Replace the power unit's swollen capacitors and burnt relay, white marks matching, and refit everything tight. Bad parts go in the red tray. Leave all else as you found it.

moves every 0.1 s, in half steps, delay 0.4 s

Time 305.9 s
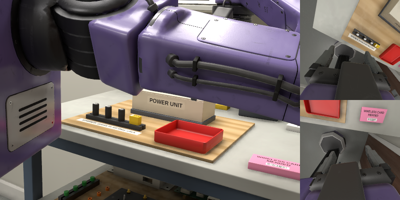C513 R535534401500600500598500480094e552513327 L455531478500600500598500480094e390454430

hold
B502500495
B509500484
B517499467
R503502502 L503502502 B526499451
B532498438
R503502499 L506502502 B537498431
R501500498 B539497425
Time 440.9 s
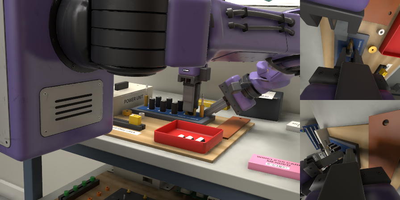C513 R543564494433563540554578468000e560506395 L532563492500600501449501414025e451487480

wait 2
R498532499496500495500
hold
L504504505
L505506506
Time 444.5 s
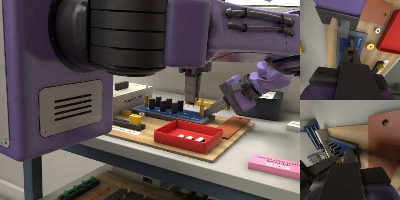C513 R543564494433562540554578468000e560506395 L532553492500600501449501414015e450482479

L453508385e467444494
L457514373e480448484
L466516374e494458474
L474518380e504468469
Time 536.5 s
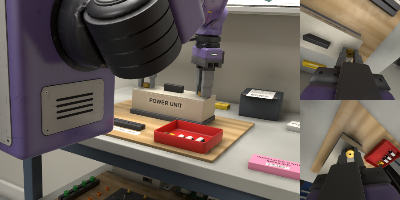C513 R539550488500600500527500404025e533465410 L499550511500600500403500526025e418477498

R500500500500546500500 L500500500500550500500
R500500500500528500500
hold
hold
hold
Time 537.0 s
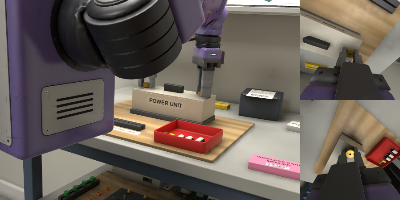C513 R539550488500600500511500401025e531464410 L499550511500600500409500541025e418478499

hold
L500500500500518500500
L500500500500532500500
L500500500500530500500
hold
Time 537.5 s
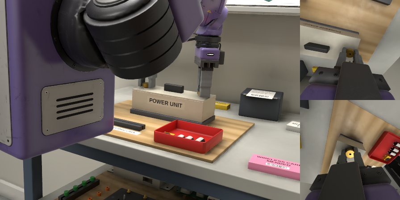C513 R539550488500600500504500400025e531464411 L499550511500600500412500547025e418479499

hold
L500500500500504500500
hold
R500500500500502500540 L500500500500504500540
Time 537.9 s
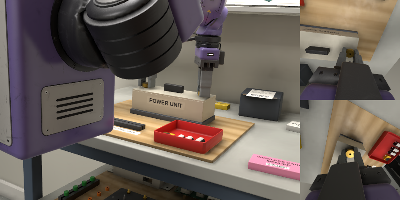C513 R539550488500600500504500400025e531464411 L499550512500600500419500558025e418479499

R500500500500502500540 L500500500500504500540
R500500500500502500540 L500500500500502500540
R500500500500500500536 L500500500500500500533
hold
hold
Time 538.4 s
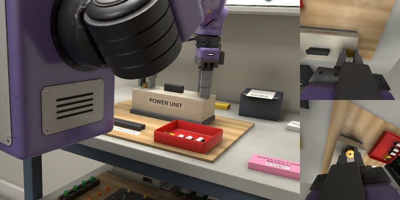C513 R539550488500600500504500400043e531464411 L499550512500600500419500559045e418480499

R500498500 L500498500
R500486500 L500486500e496502502
R499472497 L498472499
R500450490 L491452496
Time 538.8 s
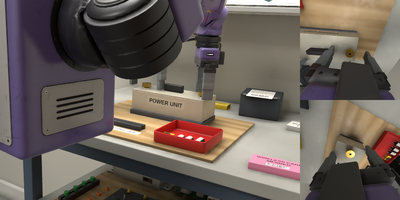C513 R539550489500600500504500400094e531464411 L499550512500600500420500560094e418480499

R502436477 L479436488
R504430449e509448445 L454428478
R504432425e515440423 L434432466
R504440410 L421440462
R503448415 L424448462
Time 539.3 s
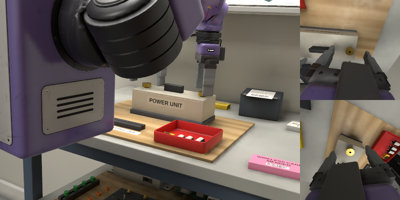C513 R539545488500600500504500400094e530460408 L499545511500600500420500560094e415477499

R503460432 L439458472
R504472452 L456472479
R504486473 L475486490
hold
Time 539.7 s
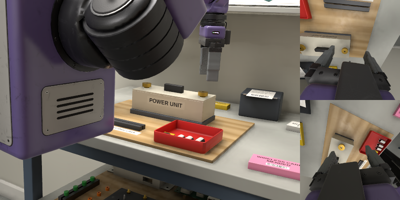C513 R540533475501600501504501400094e532450394 L488533506501600501420500560094e402470498

hold
hold
hold
hold
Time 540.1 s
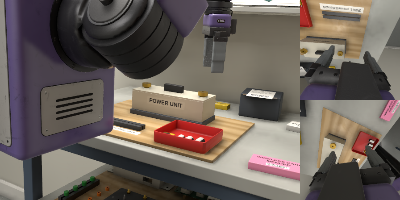C513 R540528467500600501504501400094e533446388 L480528503500600500420500560094e396468498

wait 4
R501500498
hold
hold
R500500500
hold
hold
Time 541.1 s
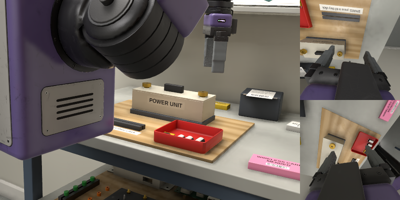C513 R541528467500600500504500400094e533447388 L480528503500600500420500560094e397468498

hold
hold
hold
hold
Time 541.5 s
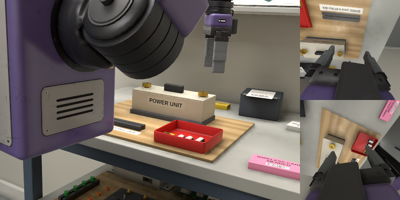C513 R541528467500600500504500400094e533447388 L480528503500600500420500560094e397468498

hold
hold
hold
hold
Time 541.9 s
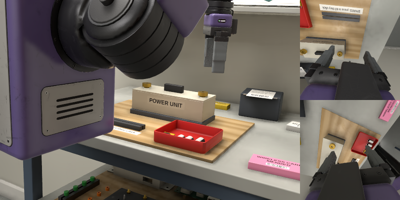C513 R541528467500600500504500400094e533447388 L480528503500600500420500560094e397468498

done
